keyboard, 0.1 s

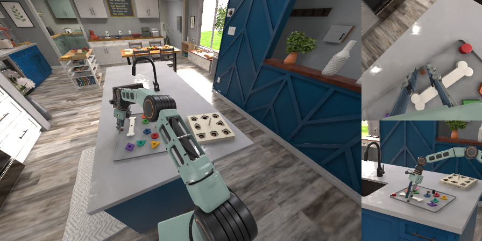R -421 580 613, -40 91 6, 15 0 99, 31. Base. Head -16 41. Camera 629, 0 65 76, 100 0 0

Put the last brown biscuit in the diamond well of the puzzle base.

> f2
